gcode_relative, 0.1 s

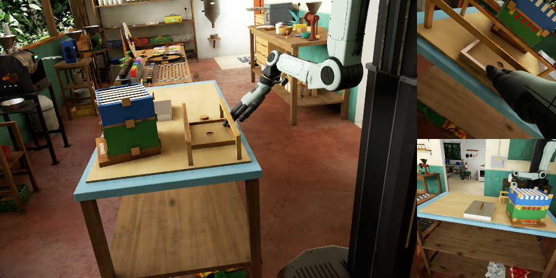R 259 -330 887, -12 0 -99, 99 -3 -12, 34, tips 68 124 89, 34 172 116, 6 184 122, -23 174 117. Base. Camera 594 923 1403, -9 -91 -40, -99 14 -8

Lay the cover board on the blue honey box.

G91 G1 X-7.5 Y-0.2 Z0.0 A0.0 B0.0 C0.0 S34.4
